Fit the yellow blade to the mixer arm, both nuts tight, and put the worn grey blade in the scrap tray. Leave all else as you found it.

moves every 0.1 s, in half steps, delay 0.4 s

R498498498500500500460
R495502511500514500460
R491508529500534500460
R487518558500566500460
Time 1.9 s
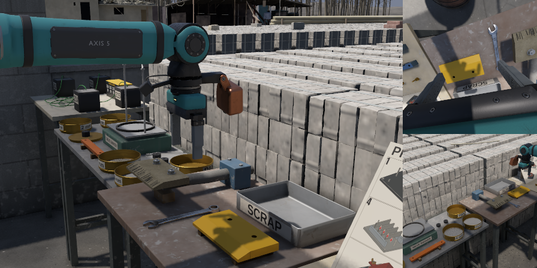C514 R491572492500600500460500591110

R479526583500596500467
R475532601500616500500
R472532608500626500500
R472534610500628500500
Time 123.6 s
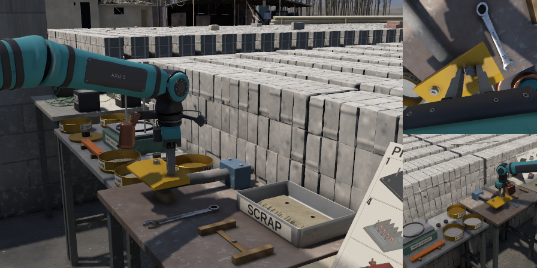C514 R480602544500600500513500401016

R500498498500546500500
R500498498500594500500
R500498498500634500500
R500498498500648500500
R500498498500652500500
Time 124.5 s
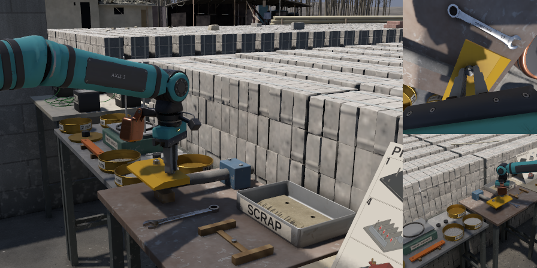C514 R480602544500600500440500420016

R500498496500654500500
R500498496500654500500
R500498496500654500500
R498498496500654498500
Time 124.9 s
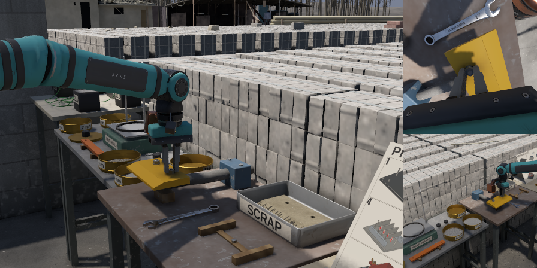C514 R480602544500600500400500501016

R498498496500654498500
R498498496498654500500
R498498496498656500500
R498498496498656500500
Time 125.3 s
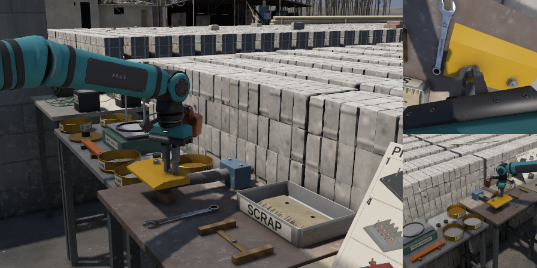C514 R480602544500600500434499575016

R498498496498654500500
R498498496498654500500
R498498498498654500500
R498498498500654500500
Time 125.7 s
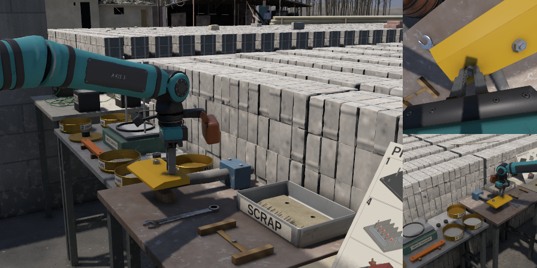C514 R480602544500600501501499600016

R498498498500654500500
R498498498500654502500
R498498498500650502500
R498498498500628502500
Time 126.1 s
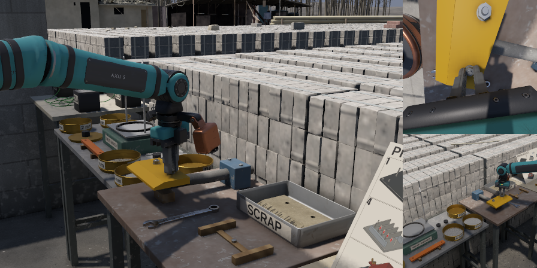C514 R480602544500600500581500558016

R500498498500598502512
R500498498500560502500
hold
hold
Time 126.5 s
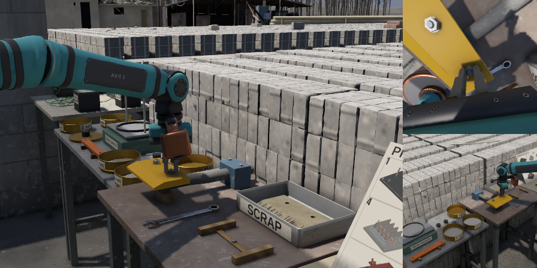C514 R480602544501600500599499484017

R498496498500494500500
R498496498500454500500
R498496498500408500500
R500496498502370500500
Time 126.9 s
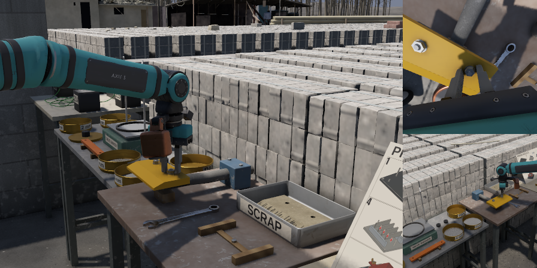C514 R480602544500600500594500466028

R500496498502352500500
R500498498502348500500
R498498496500346500500
R498498496500346498500
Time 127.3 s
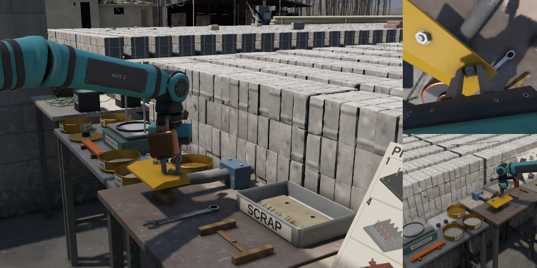C514 R480602544500600500600500502028

R500496496500346498500
R500496498502346500500
R500496498502346500500
R500498498500346500500
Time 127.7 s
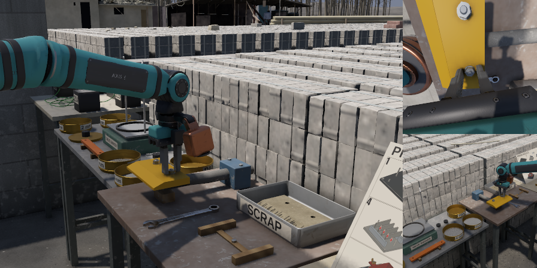C514 R480602544500600500566501575028

R498498498500346500500
R498498498500346500500
R500498498502346500500
R500496496502354500500
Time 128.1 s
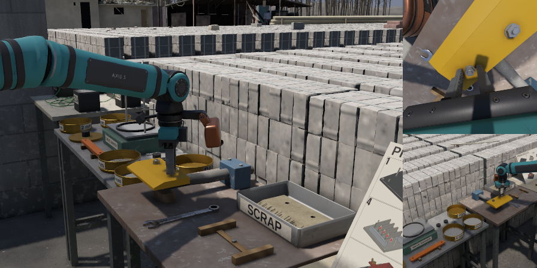C514 R480602544500600500489500599028

R500496496502370500500
R500496496500408500500
hold
R500498498
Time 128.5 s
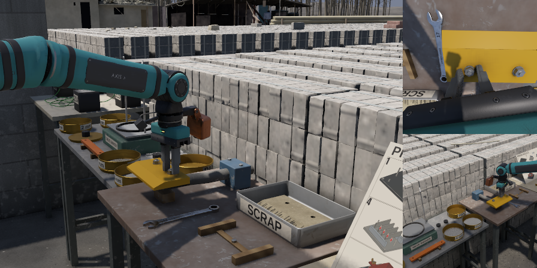C514 R480602544500600500414500551028

R498498498500494502472
hold
R500496498500500500500
hold
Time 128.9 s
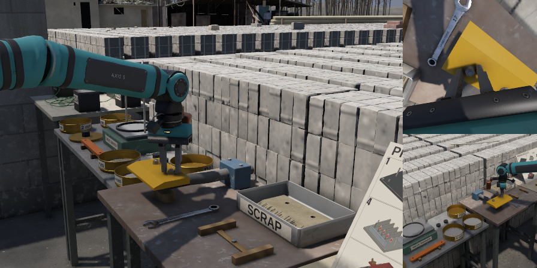C514 R480602544500600500403500523028

R500496498500508500500
R500496498500544500500
R500498498500586500500
R500498498500622500500
R500498498500638500500
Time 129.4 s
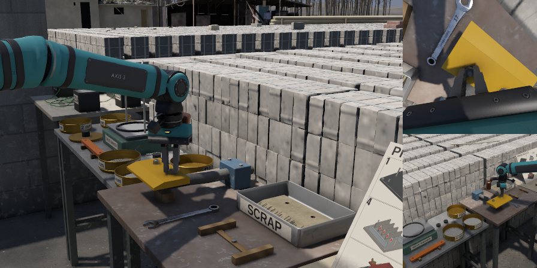C514 R480602544500600500402500522016

R500498498500644500500
R500498498500646500500
R500498498500646500500
R500498498500646500500
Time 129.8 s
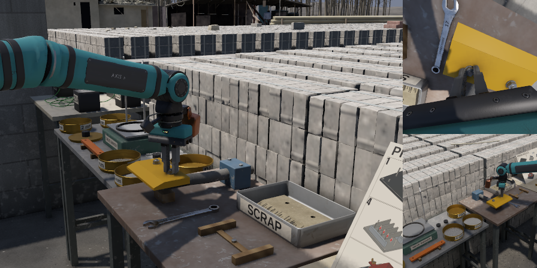C514 R480602544500600500428500569016

R500498498500644500500
R500498498500644500500
R500498498500644500500
R500498498500646500500
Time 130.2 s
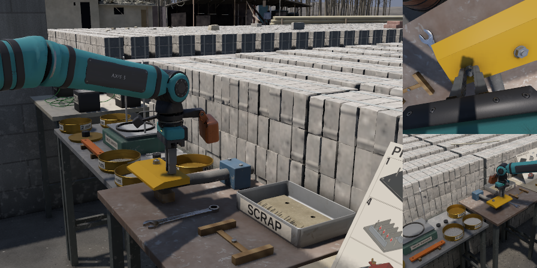C514 R480602544500600500498500600016

R500498498500646500500
R500498496500644500500
R500498496500632500500
R500498496500618500500
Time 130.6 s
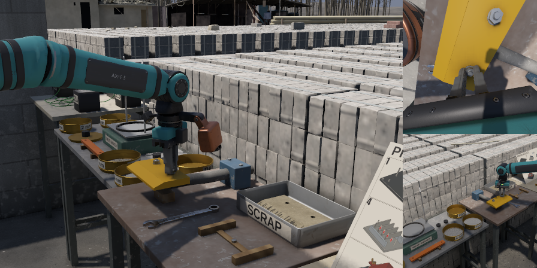C514 R480602544500600500562500579016

R500496496500594500500
R500496496500574500500
R500496496500548500500
hold
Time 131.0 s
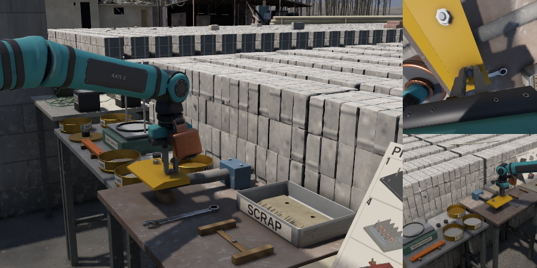C514 R480602544500600500599500515016

hold
hold
hold
R500496498500506500519
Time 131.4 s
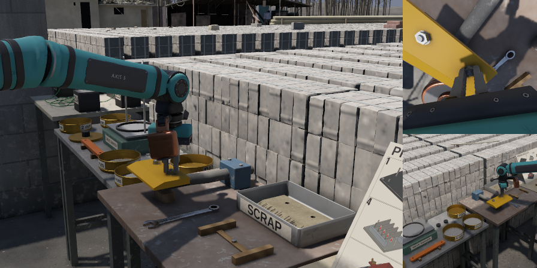C514 R480602544500600500598500479016

hold
hold
R498498498
hold
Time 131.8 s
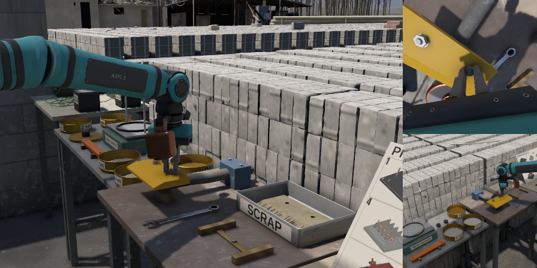C514 R480602544500600500597500477016

hold
hold
R500484498
R502472496500496500500
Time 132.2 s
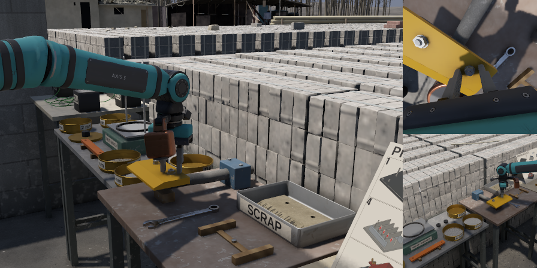C514 R480602544500600500597500475035

R515460486500476500500
R531458474500448500518
R550468460500414500500
R563482453500390500500
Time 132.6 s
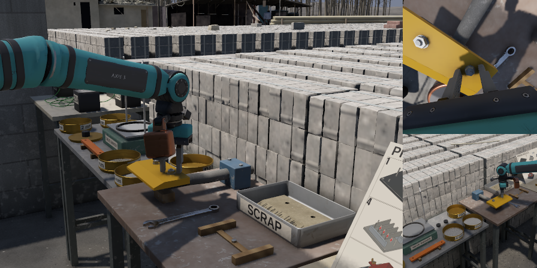C514 R480601544500600500597500475035

R570492448500376498500
R572500445500370498500
R570512446500366498500
R567528448500362500500
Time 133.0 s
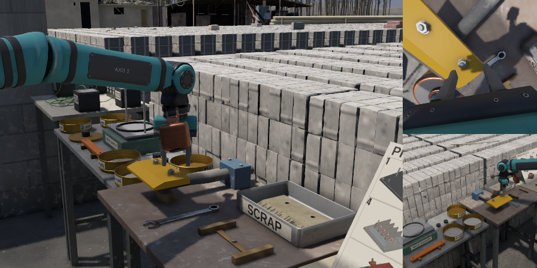C514 R488596538499600500598501519053

R556550457500360500500
R541568467500360500500
R524582481502360500500
R511586489502364500500
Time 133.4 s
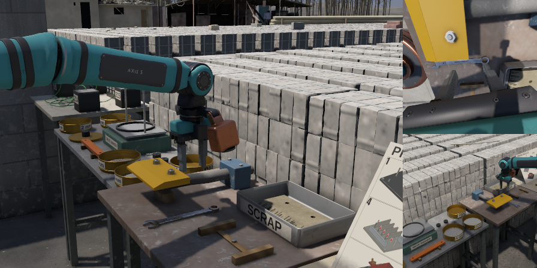C514 R497597531500600500568500573053

R503584494502394498500
R500576498502434498500
R498552498
R498528498
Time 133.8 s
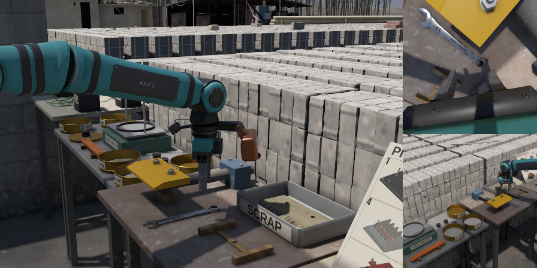C514 R503609527499600500499500600053

R498510498500498500500
hold
hold
hold
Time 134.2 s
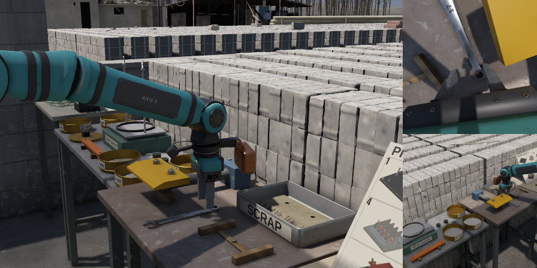C514 R503619527500600500470500595053

R500506498
R500516498
R500526498
R500532498
R500528498
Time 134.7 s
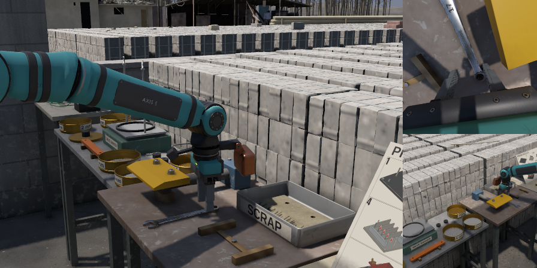C514 R503620527500600500470500595053

R500520498
hold
hold
hold
